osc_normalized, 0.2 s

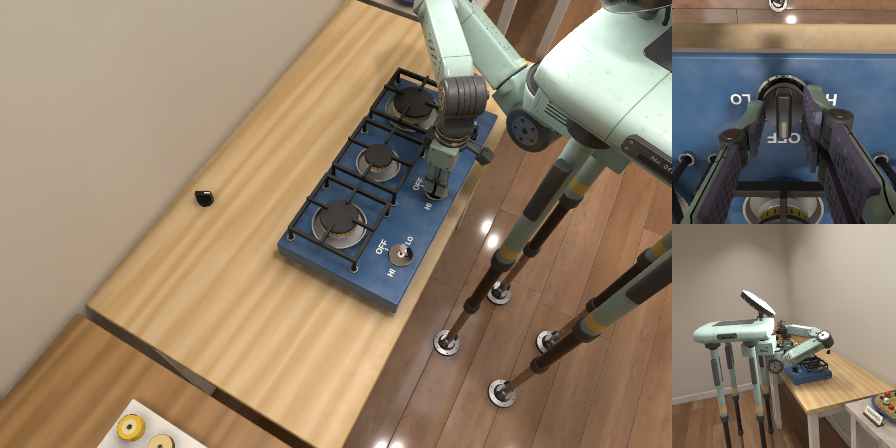R 283 245 105, -2 -1 -100, -34 94 0, 30. Base. Camera -37 809 983, 38 -33 -87, -66 -75 0

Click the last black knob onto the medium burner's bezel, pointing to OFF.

[0.000, 0.000, 0.017, 0.000, 0.000, 0.000, 0.50, 0.000, 0.000, 0.000]
